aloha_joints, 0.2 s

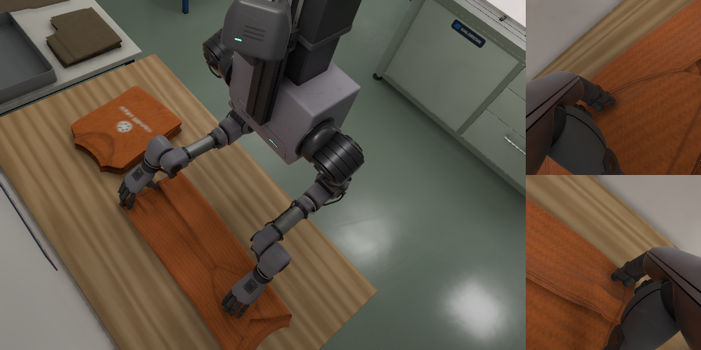R joints -22 -6 112 -4 -55 -3, 344 -246 18, -3 0 -100, 100 0 -3, 96, tips 15 -12 123, 26 106 124, 5 111 124, -16 106 122, -39 101 104. L joints -32 -6 119 -3 -52 -3, 288 248 21, -3 0 -100, -100 0 3, 96, tips 15 12 123, 26 -107 124, 5 -112 124, -16 -107 121, -39 -99 105. Torso joints 553. Base. Camera 649 446 1362, -45 -31 -84, -75 65 16
[-0.552, -0.099, 2.069, -0.049, -0.901, -0.059, 1.00, 0.015, 0.012, 0.123, 0.026, -0.107, 0.124, 0.005, -0.112, 0.124, -0.016, -0.107, 0.121, -0.039, -0.099, 0.105, -0.389, -0.099, 1.962, -0.064, -0.953, -0.049, 1.00, 0.015, -0.012, 0.123, 0.026, 0.106, 0.124, 0.005, 0.111, 0.124, -0.016, 0.106, 0.122, -0.039, 0.101, 0.104, 0.553, 0.000, 0.000, 0.000]

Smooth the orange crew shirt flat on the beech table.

[-0.565, -0.099, 2.072, -0.048, -0.891, -0.060, 1.00, 0.015, 0.013, 0.123, 0.026, -0.106, 0.124, 0.005, -0.107, 0.125, -0.016, -0.107, 0.121, -0.040, -0.102, 0.103, -0.399, -0.101, 1.966, -0.065, -0.949, -0.050, 1.00, 0.015, -0.012, 0.123, 0.026, 0.106, 0.124, 0.005, 0.106, 0.126, -0.017, 0.106, 0.122, -0.040, 0.102, 0.104, 0.553, 0.000, 0.000, 0.000]
